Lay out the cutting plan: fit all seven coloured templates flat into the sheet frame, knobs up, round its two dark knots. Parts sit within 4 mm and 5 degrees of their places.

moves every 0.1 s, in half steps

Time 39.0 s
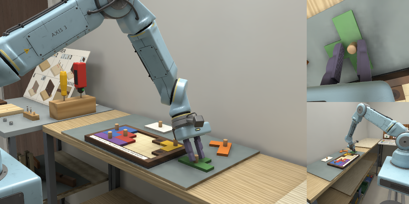C513 R532592476527588460417500445023e475483470

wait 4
R500500498
hold
hold
hold
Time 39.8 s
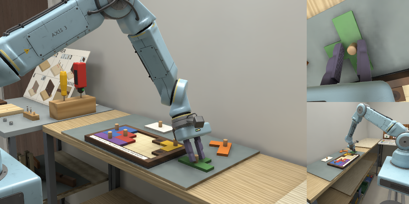C513 R532592476527588460417501444023e475483470

R500500500500500500488
hold
hold
R500500500500500500497
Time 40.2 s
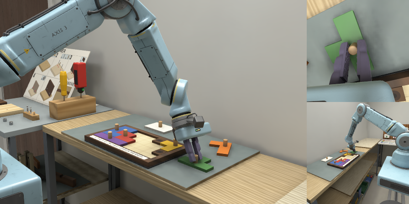C513 R532592476527588460417501444013e475483470

R498496500
R493484494500498500497
R485468492500492500500
R475456500500472500500
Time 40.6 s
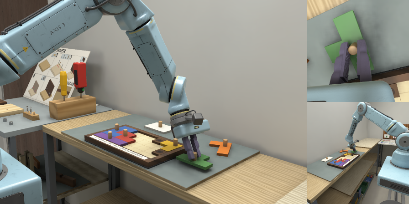C513 R531589475528588461418501442013e473480469

R470454513500454500500
R469464525500440500500
R471478534500434500500
R474484539500432500500e475468486
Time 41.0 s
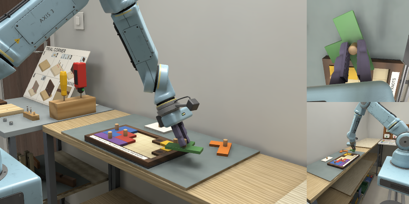C513 R524581480542588476449501414013e465469467

R476488539500432500500
R476492539500432500500
R475494541500432500500e489482485
R475494543500432500500e504486468
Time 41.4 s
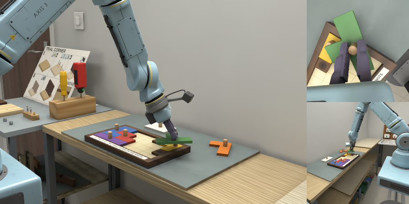C513 R518579489548588500499500400013e461464464

R475494541502434500500e514490458
R473496541502432500500e520496453
R475496541500432500500e524500452
R475496543500432500500
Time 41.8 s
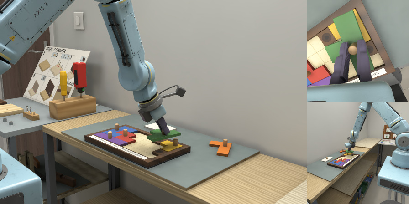C513 R513578497543588521543501410013e465463455

R473498543500432500500
R473500543500432500500
R473498541502432500500
R472500540502432500500
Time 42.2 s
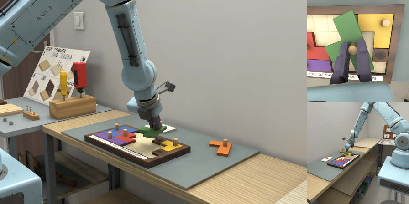C513 R506578508524588541586501448013e469465449

R472500540500432500500
R471502542500432500500
R470502540500432500500
R472504538500432500500
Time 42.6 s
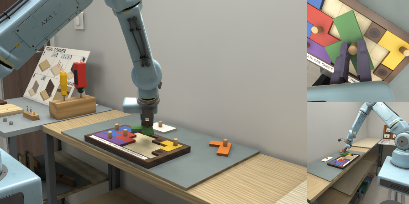C513 R499578516500588547600501498013e473468450

R472506538500432500500
R474510539500434500500
R482516539500442500500
R497526536500458502500
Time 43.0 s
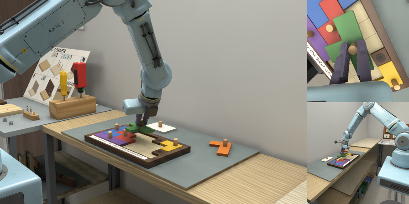C513 R494581525478588542589501545013e476475456

R508534533500474502500
R515530524500488500500
R513518515
R507508506
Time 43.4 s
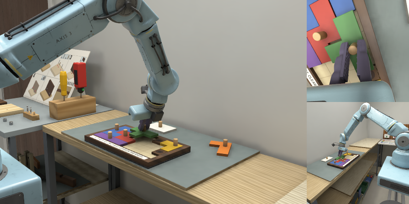C513 R496586530473588538583501556013e480484461

hold
hold
hold
R500500500
R500502500502502500500
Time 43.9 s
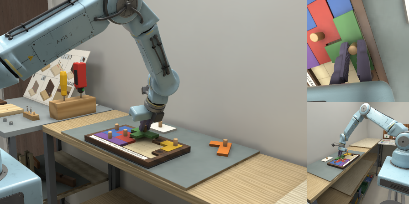C513 R497587530473588539583501556013e480484462

R500506502
R500510500
R500510500
R500510500
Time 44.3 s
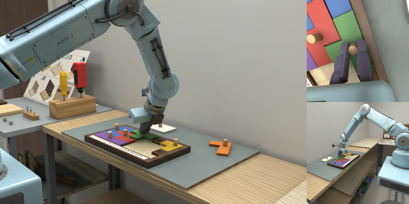C513 R497589530473588540583501555013e481485461

R502508500
R501504502
R501502502
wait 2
R500500500
hold
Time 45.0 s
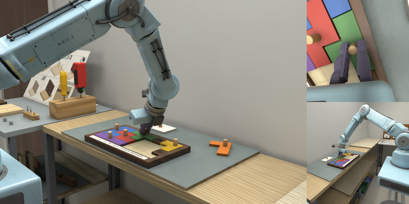C513 R497590531473588539583501555013e481486462

hold
hold
R500500500500500500510
hold
hold
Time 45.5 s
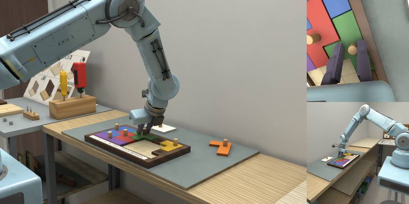C513 R497590531473588539583501555022e481486462

hold
R500498500
R503486503
R505470505
R509448515500502500500
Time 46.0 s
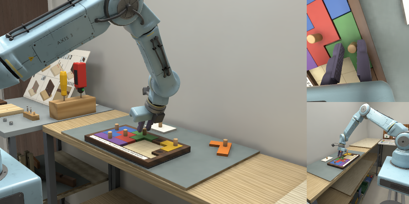C513 R497586531473588540583501555023e480484462

R514436528502504500500
R526450560504508501500
R542478589503514503500
R547500602505516503500
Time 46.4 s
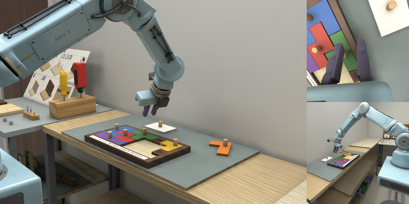C513 R503576543475587543587501550023e477484468

R548512598505516503500
R539526577506512501500
R527536558504508501500
R515536531502506500500
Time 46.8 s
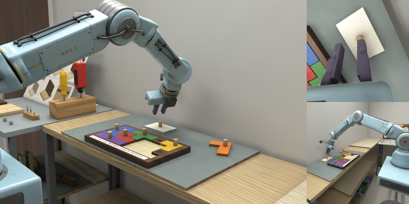C513 R511581561477585548591501542023e478499480

R505530512
R502516500
hold
R500500500
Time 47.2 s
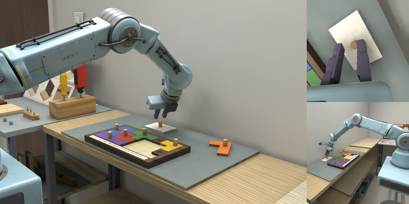C513 R512585562478585548591501541023e479503482

hold
R500502500
R500512500
R500522500
R498528500
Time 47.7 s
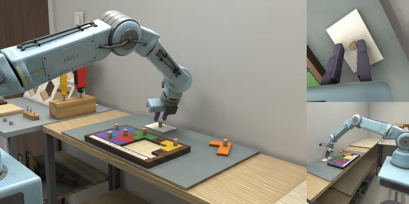C513 R512588562478585548591501541023e479505482

R498528500e510518494
R499522498e510514494
R500514498
R498506501
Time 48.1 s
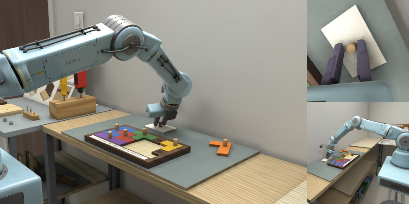C513 R512592562478585548591501541023e481508481

hold
hold
hold
R500500500500500500488
hold
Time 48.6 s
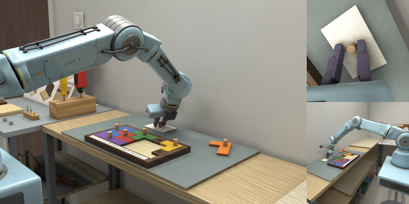C513 R512593562478585548591501541019e481508482

hold
hold
R500490498500502500497
R500476498
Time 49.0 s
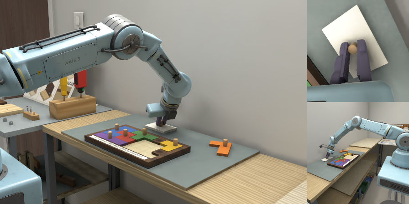C513 R512592562478585548592501540013e481507481

R495458486500512500500
R488444466500528500500
R482446446500544500500
R481464434500556500500
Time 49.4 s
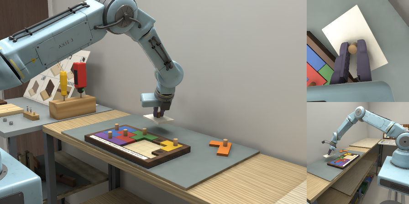C513 R509581554491585552599501515013e477491475

R477480426500562500500
R476486420500564500500
R475490416500566500500
R474496413500568500500
